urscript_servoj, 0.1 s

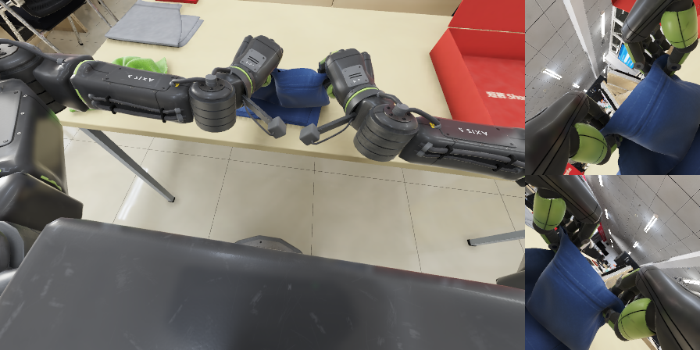R joints 76 45 -86 135 1 -76 73, 494 -76 118, 69 6 -73, 67 34 66, 2, tips 18 46 121, 24 63 126, 3 62 126, -13 55 121, -27 55 109. L joints 86 41 -94 132 4 -75 75, 503 54 120, 69 -4 -73, -65 41 -64, 0, tips 19 -47 121, 16 -63 126, 4 -56 125, -13 -53 121, -28 -54 110. Torso joints 260. Base. Head 9 63. Camera 84 9 429, 45 7 -89, 15 -99 0
servoj([1.3278, 0.7856, -1.4953, 2.3598, 0.0118, -1.3211, 1.2706]) # right
rq_move(249) # right
set_thumb([0.018, 0.046, 0.121]) # right
set_index([0.024, 0.063, 0.126]) # right
set_middle([0.003, 0.062, 0.126]) # right
set_ring([-0.013, 0.055, 0.121]) # right
set_little([-0.027, 0.055, 0.109]) # right
servoj([1.4959, 0.7087, -1.6444, 2.3006, 0.0641, -1.3051, 1.3076]) # left
rq_move(255) # left
set_thumb([0.019, -0.047, 0.121]) # left
set_index([0.016, -0.063, 0.126]) # left
set_middle([0.004, -0.056, 0.125]) # left
set_ring([-0.013, -0.053, 0.121]) # left
set_little([-0.028, -0.054, 0.110]) # left
set_torso([0.260])
set_base([0.000, 0.000, 0.0000])
set_head([0.1491, 1.1012])

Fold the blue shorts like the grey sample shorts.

servoj([1.2270, 0.7815, -1.5538, 2.3857, -0.2360, -1.3556, 1.3121]) # right
rq_move(255) # right
set_thumb([0.019, 0.071, 0.106]) # right
set_index([0.020, 0.039, 0.117]) # right
set_middle([0.004, 0.050, 0.121]) # right
set_ring([-0.013, 0.055, 0.122]) # right
set_little([-0.027, 0.056, 0.109]) # right
servoj([1.4102, 0.7063, -1.7109, 2.3325, -0.1677, -1.3619, 1.3629]) # left
set_thumb([0.020, -0.072, 0.106]) # left
set_index([0.019, -0.038, 0.116]) # left
set_middle([0.005, -0.047, 0.120]) # left
